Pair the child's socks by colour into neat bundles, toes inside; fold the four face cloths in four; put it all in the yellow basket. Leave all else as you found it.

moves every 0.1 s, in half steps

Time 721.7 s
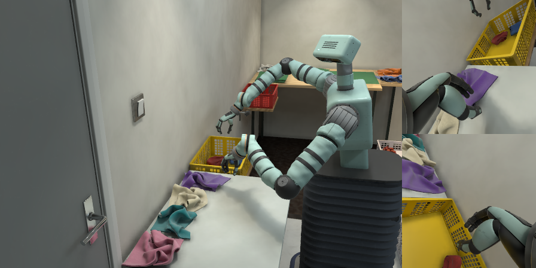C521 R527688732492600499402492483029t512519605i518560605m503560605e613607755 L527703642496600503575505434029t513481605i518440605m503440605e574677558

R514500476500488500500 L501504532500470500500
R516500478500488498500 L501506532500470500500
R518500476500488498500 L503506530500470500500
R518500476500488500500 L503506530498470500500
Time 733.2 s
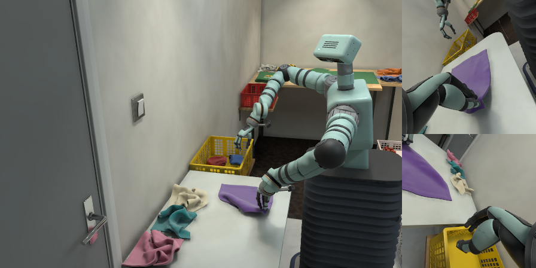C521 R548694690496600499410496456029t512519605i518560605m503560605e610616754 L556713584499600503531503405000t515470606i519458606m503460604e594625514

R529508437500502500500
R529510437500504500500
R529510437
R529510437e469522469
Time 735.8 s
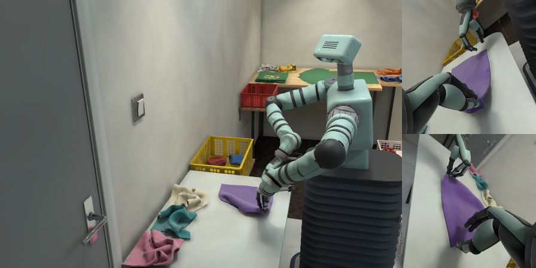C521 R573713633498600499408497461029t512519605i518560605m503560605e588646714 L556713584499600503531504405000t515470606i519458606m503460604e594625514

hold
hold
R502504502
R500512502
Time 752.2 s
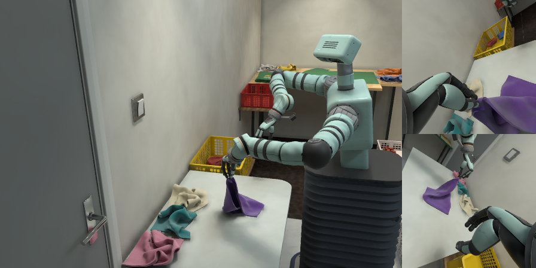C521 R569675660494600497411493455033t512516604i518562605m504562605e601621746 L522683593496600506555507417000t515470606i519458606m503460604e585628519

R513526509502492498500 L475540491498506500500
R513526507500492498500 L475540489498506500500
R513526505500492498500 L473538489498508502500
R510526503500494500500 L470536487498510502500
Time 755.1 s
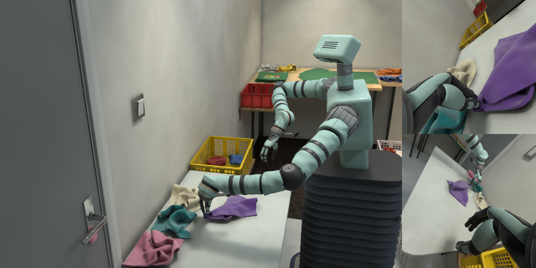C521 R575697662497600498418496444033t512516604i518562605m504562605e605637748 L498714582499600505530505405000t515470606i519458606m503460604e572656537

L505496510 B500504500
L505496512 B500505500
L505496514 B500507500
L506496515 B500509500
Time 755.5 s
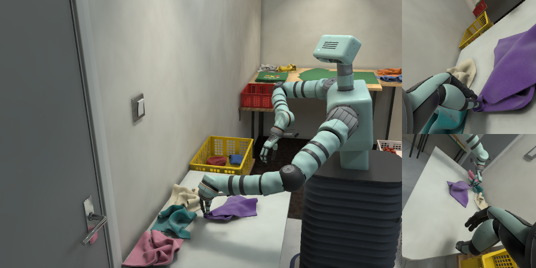C521 R574697659497600498418496444033t512516604i518562605m504562605e604637746 L498714582499600505530505405000t515470606i519458606m503460604e571656535

L508498517 B500510500
L508498521 B500511500
L508496523 B499512500
L509494525 B499512500
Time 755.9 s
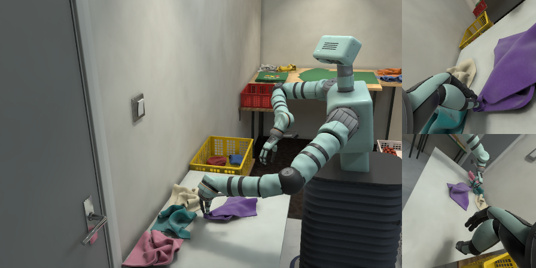C521 R573697655497600498418496444033t512516604i518562605m504562605e603637741 L498715582499600505530505405000t515470606i519458606m503460604e570657531

L511494525 B500513500
L511496529 B500514500
L509498529 B500515500
L511498529 B500516500
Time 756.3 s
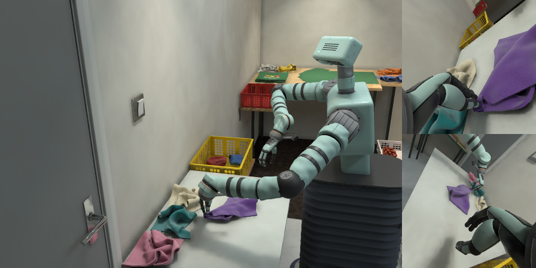C521 R571697649497600498418496444033t512516604i518562605m504562605e601637735 L498714582498600505530505405000t515470606i519458606m503460604e568657526

L511496531 B499516500
L511496531 B499516500
L514496533 B500516500
L512496533 B500516500
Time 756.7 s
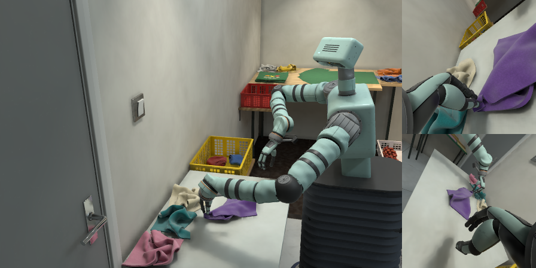C521 R570697642497600498418496444033t512516604i518562605m504562605e599637728 L499715582498600505530505405000t515470606i519458606m503460604e565658520

R502498502 L509496531 B499516500
L509496531 B499516500
L511494529e489496511 B500516500
L511494529 B500515500
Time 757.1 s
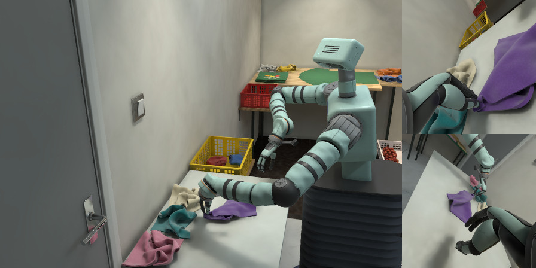C521 R568697635497600498417496444033t512516604i518562605m504562605e597637721 L498714581499600505531505405000t515470606i519458606m503460604e562657515

L509498527 B500514500
L509496527 B500513500
L511496527 B500513500
L510496523 B499512500
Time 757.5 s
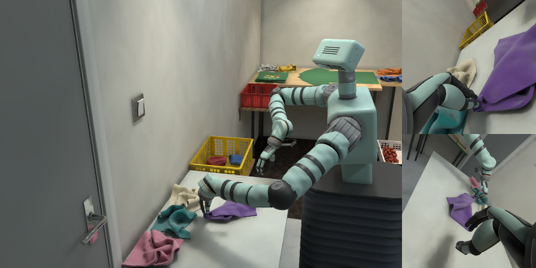C521 R566697629497600498417496444033t512516604i518562605m504562605e595637716 L498715582499600505530505405000t515470606i519458606m503460604e559658511

L508496519 B499510500
L508496519 B500509500
L506496517 B500508500
L506496515 B500507500
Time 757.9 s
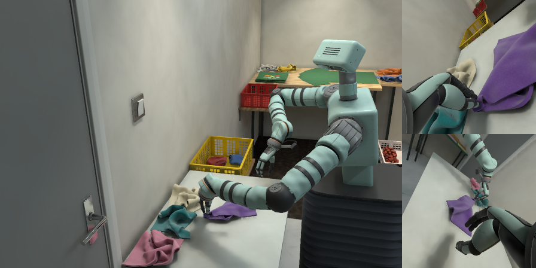C521 R565697625497600498418496444033t512516604i518562605m504562605e594637711 L498715581498600505531505405000t515470606i519458606m503460604e557658509

L505496512 B500506500
L505496508 B500504500
L505496506 B500503500
hold
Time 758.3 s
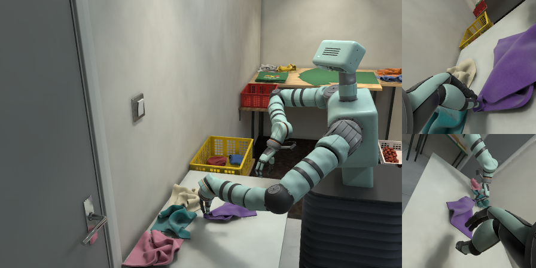C521 R564697623497600498418496444033t512516604i518562605m504562605e594637709 L498714581499600505531505405000t515470606i519458606m503460604e556658507

hold
hold
R497500494500506500500
R494502483500512500500
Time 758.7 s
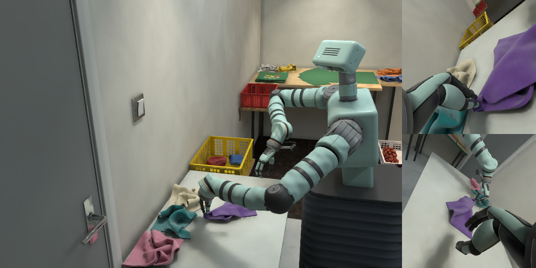C521 R564697622497600498416496445033t512516604i518562605m504562605e593638708 L498714581498600505531505405000t515470606i519458606m503460604e556659507

R489504475500518500500
R485506469500522500500
R484508463500526500500
R484510461500530500500
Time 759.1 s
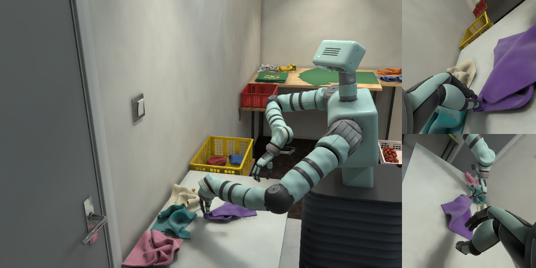C521 R560699616497600499409497460033t512516604i518562605m504562605e587643699 L498714581498600505531505405000t515470606i519458606m503460604e556658507

R482512460500530502500
R482514460500530502500
R484514461500530502500
R486512461500528500500
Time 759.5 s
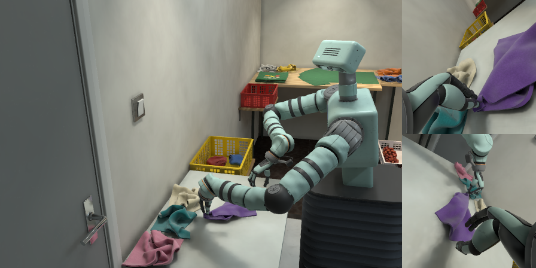C521 R556703607497600500402497482033t512516604i518562605m504562605e582650685 L498714581498600505531505405000t515470606i519458606m503460604e556658507

R486514459498528500500e485520437
R484516459498530502500
R484516461500530502500
R486516461500528500500
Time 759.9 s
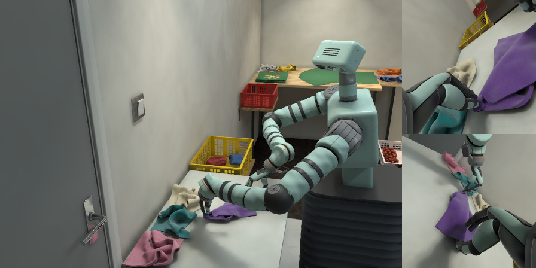C521 R551707597497600500400497505033t512516604i518562605m504562605e579655671 L498714581498600505531505405000t515470606i519458606m503460604e556659507

R488516465500526500500
R491514469500524500500
R493512475500520502500
R496508482500514502500
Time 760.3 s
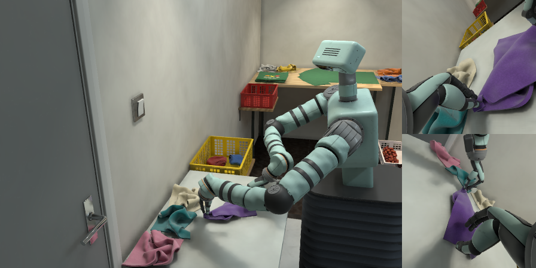C521 R548711590498600501403498524033t512516604i518562605m504562605e580659658 L498714581498600505531505405000t515470606i519458606m503460604e556659507

R499502492
R502498498498502500500
hold
hold
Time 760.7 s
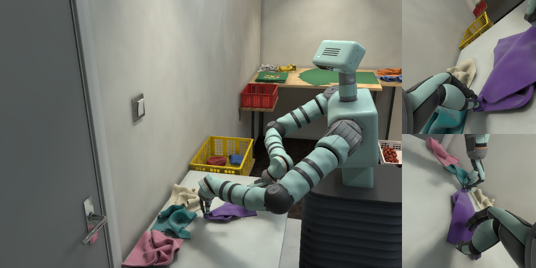C521 R548712589498600501404498527033t512516604i518562605m504562605e581660656 L498714581498600505531505405000t515470606i519458606m503460604e556659507

R500504502 L506496503
R498514502 L512496503
R498520502500502500500 L516496502
R496524502 L519496504
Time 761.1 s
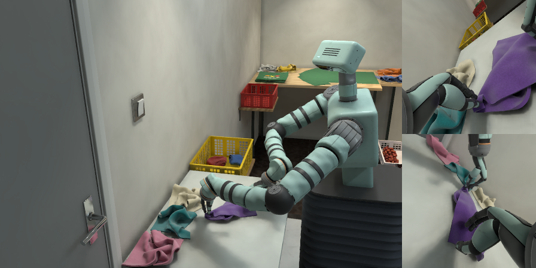C521 R547715589498600501404498527033t512516604i518562605m504562605e581661656 L500714581498600505531505405000t515470606i519458606m503460604e556658506

R496528502500502502500e503504494 L519498506
R496528502500504502500 L519496506
R498520502 L515496504
R498514502 L512498503
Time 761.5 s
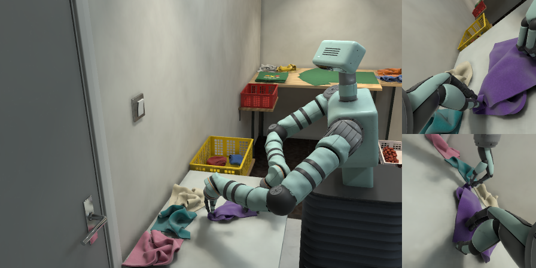C521 R546721589497600501404497529033t512516604i518562605m504562605e582663654 L503714582498600505531505405000t515470606i519458606m503460604e557658505

R500508502
L504496502
Rm500501501
Ri500501501m499501501
Rm499502501
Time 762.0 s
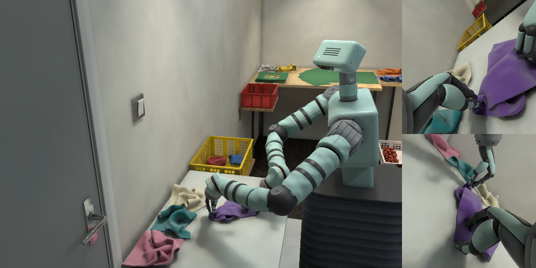C521 R546722589497600501404497529032t512517604i517562605m503561605e582663654 L504714582498600505531505405000t515470606i519458606m503460604e557658505

Rt501499500
Rt500504500i500495500m500496501
Ri500494500
Rt500504500m500495500
Rt500504500i500494500m500495500
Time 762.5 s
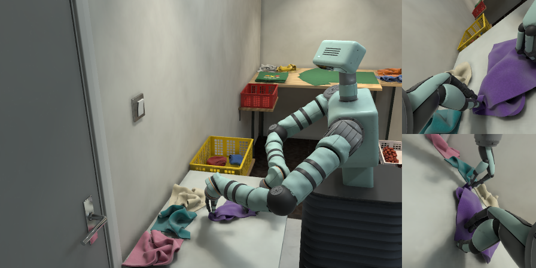C521 R545722589496600501404496529025t512520604i517558606m503558605e582663654 L504714583498600505531505405000t515470606i519458606m503460604e557658505

Ri500494500m500495500
Rt500504500i500494499m500496500
Rt500504500i500493499m500495500
Rt500504500m500496500
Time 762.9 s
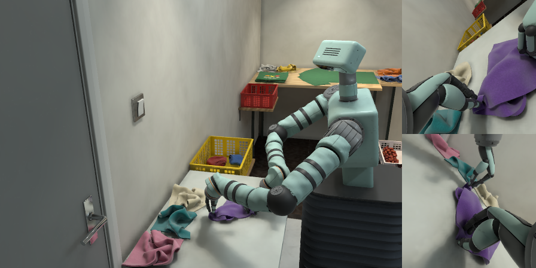C521 R545722589496600501405496529016t512524604i517552605m503552605e582663654 L504714583498600505531505405000t515470606i519458606m503460604e557658505

Rt500504500i500495500m500496500
Rt500504500i500496500m500496501
Rt500504500i500496500
Rt500504500i500495500m500496501
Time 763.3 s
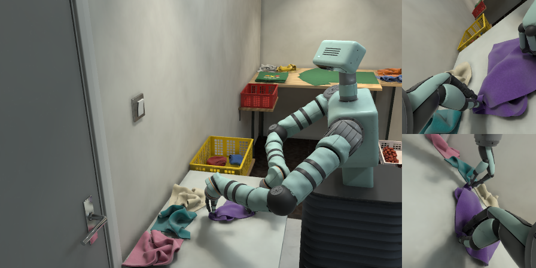C521 R545722589497600501405496529007t512528604i517547605m503547605e582663654 L504714583498600505531505405000t515470606i519458606m503460604e557658505

Rt500505500i500495500m500496500
Rt500505500i500494499m500495500
Rt501506500m500495500
Rt501503499i500498499m500495500
